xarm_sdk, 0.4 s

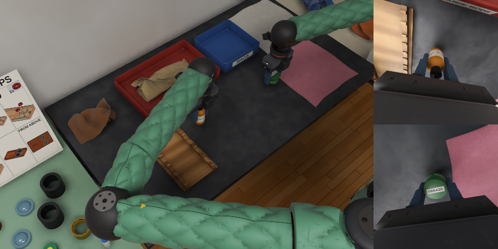R 680 -182 36, 1 0 -100, 0 -100 0, 49. L 703 151 54, 0 0 -100, 1 -100 0, 35. Base. Camera 106 683 1091, 46 -37 -81, -62 -78 0
right.set_servo_cartesian([679.9, -182.4, 35.8, -179.8, -0.3, 0.3])
right.set_gripper_position(377)
left.set_servo_cartesian([703.4, 151.1, 53.6, -179.9, 0.1, 0.5])
left.set_gripper_position(271)
base.move(0.0, 0.0, 0.0)

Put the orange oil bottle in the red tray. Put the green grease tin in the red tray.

right.set_servo_cartesian([702.3, -155.9, 72.3, -179.8, -0.3, 0.3])
right.set_gripper_position(324)
left.set_servo_cartesian([726.4, 159.2, 92.6, -179.9, 0.0, 0.5])
left.set_gripper_position(218)
